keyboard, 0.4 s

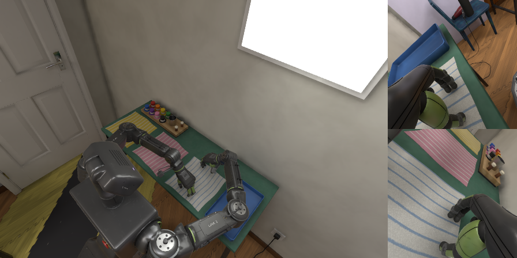R 133 1055 695, 0 100 0, -74 0 67, 47, tips 15 16 124, 24 77 125, 6 77 125, -10 40 66, -22 39 60. L 4 1055 553, 1 100 0, -75 0 66, 47, tips 15 -16 124, 24 -78 125, 7 -78 125, -10 -40 67, -21 -39 59. Base. Camera 1076, 3 72 69, 100 -5 0

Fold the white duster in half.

R> d1 f6 L> a1 f6 x1
